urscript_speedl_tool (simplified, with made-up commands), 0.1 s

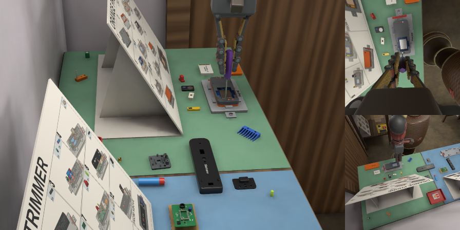R 137 497 1016, 1 100 0, 100 -1 1, 14. Base. Camera 1418, 1 53 85, 100 -2 0

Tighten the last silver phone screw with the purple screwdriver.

speedl(in_tool([0.002, 0.009, 0.000, 0.00, 0.00, 2.07]), a=5)
rq_move(245)
set_base([0.000, 0.000, 0.00])
